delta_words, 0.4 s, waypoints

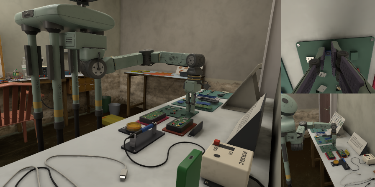R 270 262 903, 0 100 0, -66 0 -75, 12. Base. Camera 289, 1 21 98, 100 -3 0

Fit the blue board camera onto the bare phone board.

R left 45 up 29 near 28 ccw 1 close 3 B500500500
